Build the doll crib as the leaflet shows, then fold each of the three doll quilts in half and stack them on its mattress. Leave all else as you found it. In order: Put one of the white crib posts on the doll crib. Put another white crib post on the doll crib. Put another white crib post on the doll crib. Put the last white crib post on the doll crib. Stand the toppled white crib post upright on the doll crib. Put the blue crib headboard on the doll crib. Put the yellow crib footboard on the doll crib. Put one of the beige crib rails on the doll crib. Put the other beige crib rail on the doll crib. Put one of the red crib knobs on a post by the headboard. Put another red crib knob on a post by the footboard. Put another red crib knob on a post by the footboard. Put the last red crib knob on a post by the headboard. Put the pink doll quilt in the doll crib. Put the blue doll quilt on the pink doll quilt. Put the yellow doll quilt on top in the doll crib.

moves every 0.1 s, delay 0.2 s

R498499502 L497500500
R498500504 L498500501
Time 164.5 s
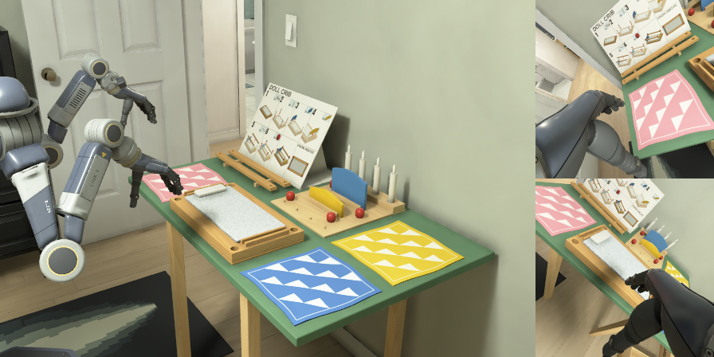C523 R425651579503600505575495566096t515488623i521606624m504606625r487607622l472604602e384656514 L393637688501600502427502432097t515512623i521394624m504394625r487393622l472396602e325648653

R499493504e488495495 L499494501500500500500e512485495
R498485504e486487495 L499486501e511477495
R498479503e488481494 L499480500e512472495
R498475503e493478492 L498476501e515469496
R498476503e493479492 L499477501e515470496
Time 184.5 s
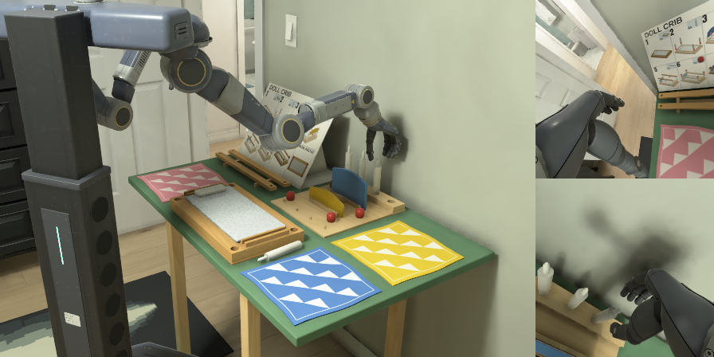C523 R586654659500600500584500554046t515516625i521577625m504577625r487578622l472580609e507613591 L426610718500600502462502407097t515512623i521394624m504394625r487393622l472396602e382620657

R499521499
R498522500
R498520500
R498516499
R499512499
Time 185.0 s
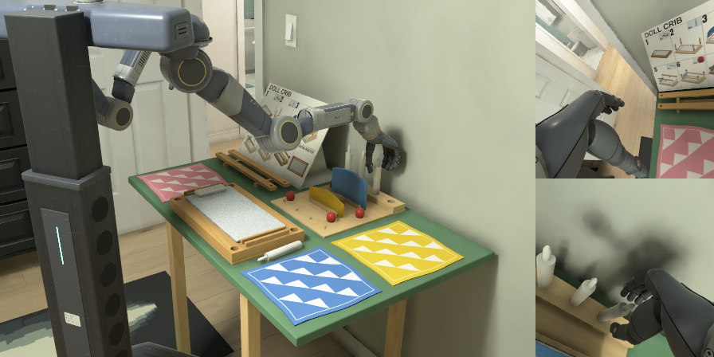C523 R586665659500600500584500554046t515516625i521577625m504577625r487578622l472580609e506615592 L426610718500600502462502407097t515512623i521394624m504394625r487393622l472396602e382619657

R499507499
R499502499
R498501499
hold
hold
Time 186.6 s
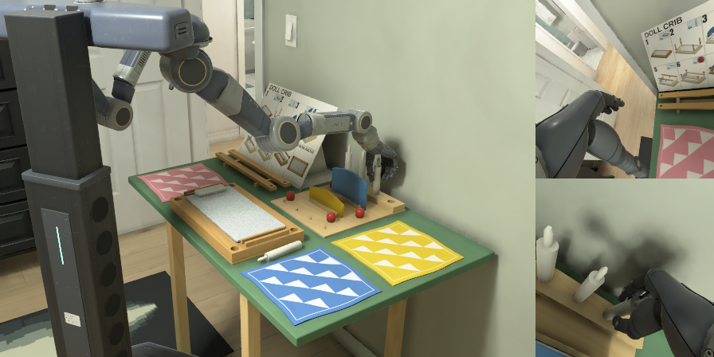C523 R586672659500600500584500554022t515528625i521565625m504565625r488564622l472566609e505615593 L426610718500600502462502407097t515512623i521394624m504394625r487393622l472396602e382620657

Rt500501500i500500499m500495500r500494500l500495500
Rt500503499i500498500m500499500l500495500
Rt500510497i500495499m500499499
Rt501516495i500492498m500498498
Rm500496498
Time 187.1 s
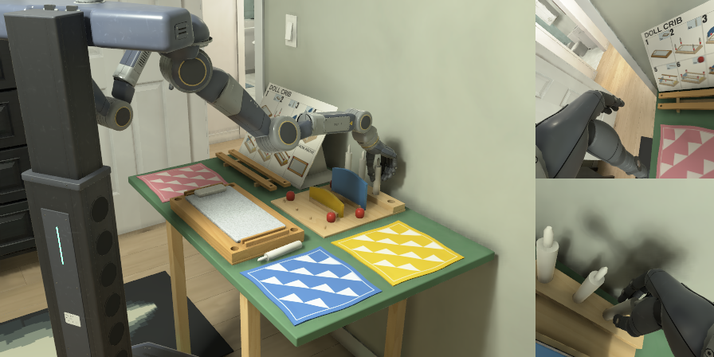C523 R586672659500600500584500554017t515530625i521563626m504561626r488556622l472558609e505615593 L426610718500600502462502407097t515512623i521394624m504394625r487393622l472396602e382619657

Ri499491497
Rm501495498
hold
hold
R499496500t502514496i499490497
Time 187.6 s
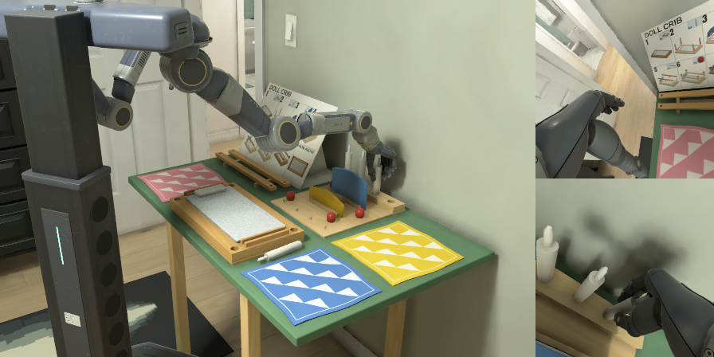C523 R586672659500600500584500554014t515533624i521563626m504561625r488555622l472557609e505615593 L426610718500600502462502407097t515512623i521394624m504394625r487393622l472396602e382620657

R499494500
R498492499
R498490498
R499489499
R499489500t502515495m500495498
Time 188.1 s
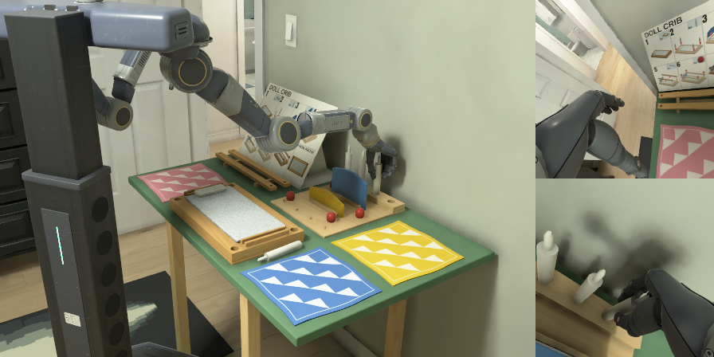C523 R586670659500600500584500554014t515533624i521563626m504561625r488555622l472557609e505615593 L426610718500600502462502407097t515512623i521394624m504394625r487393622l472396602e382620657

R499489500
R499490499t502516495m500494498
R498490499i499489497
R498490499
R499494499t502516495i500488496
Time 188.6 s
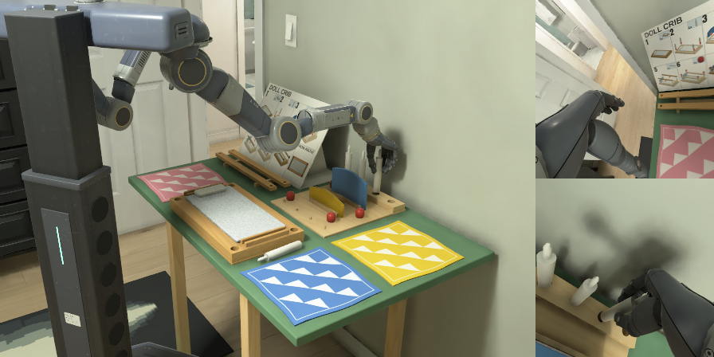C523 R586665659500600500584500554014t515533624i521563626m503561625r488555622l472557609e505615592 L426610718500600502462502407097t515512623i521394624m504394625r487393622l472396602e382620657

hold
Rt502517495
hold
R498498499
R498493499
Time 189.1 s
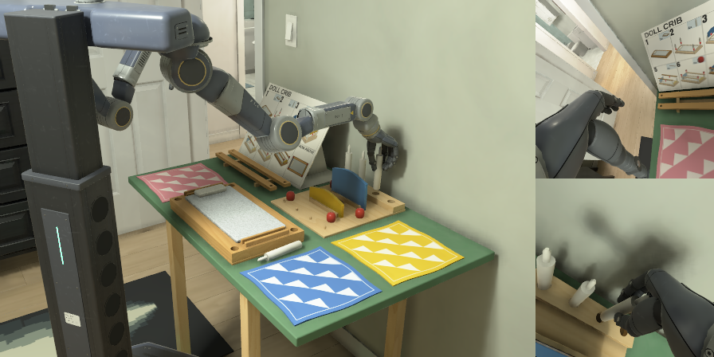C523 R586663659500600500584500554014t515533624i522562626m503561625r488555622l472557609e506614592 L426610718500600502462502407097t515512623i521394624m504394625r487393622l472396602e382620657

R498488499
R499482499e505494498
R499477499
R499471500
R498466499
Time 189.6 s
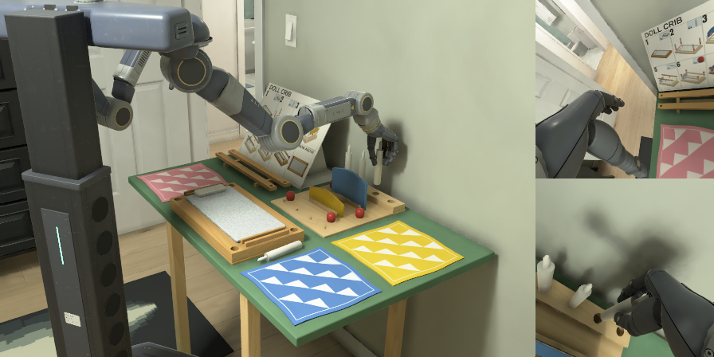C523 R586657659500600500584500554014t515533625i522562626m503561625r488555622l472557609e507614591 L426610718500600502462502407097t515512623i521394624m504394625r487393622l472396602e382619657

R495464496
R490465492
R482473485500498500500
R475483479500496500500
R471492476500496500500
